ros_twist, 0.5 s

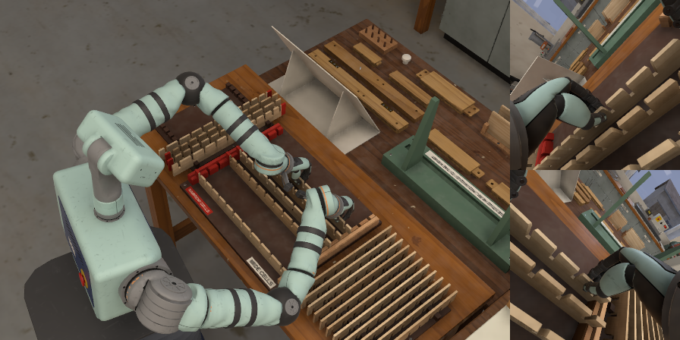R 633 -81 48, 2 0 -100, 99 17 2, 2, tips 13 31 105, 18 45 106, 3 46 105. L 604 87 46, 9 0 -100, -98 -19 -9, 2, tips 13 -31 104, 18 -45 105, 4 -46 105. Base. Camera -51 -904 1585, 28 55 -78, 89 -46 0

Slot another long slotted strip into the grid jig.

right_twist: {linear: {x: 0.000, y: 0.000, z: 0.017}, angular: {x: 0.00, y: 0.00, z: 0.00}}
right_gripper: {position: 0.009}
right_thumb: {thumb_x: -0.002, thumb_y: -0.014, thumb_z: 0.002}
right_index: {index_x: 0.000, index_y: 0.010, index_z: 0.002}
right_middle: {middle_x: 0.000, middle_y: 0.010, middle_z: 0.001}
left_twist: {linear: {x: 0.000, y: 0.000, z: 0.018}, angular: {x: 0.00, y: 0.00, z: 0.00}}
left_gripper: {position: 0.010}
left_thumb: {thumb_x: -0.001, thumb_y: 0.012, thumb_z: 0.002}
left_index: {index_x: 0.000, index_y: -0.011, index_z: 0.002}
left_middle: {middle_x: 0.000, middle_y: -0.011, middle_z: 0.002}
cmd_vel: {linear: {x: 0.000, y: 0.000}, angular: {z: 0.000}}
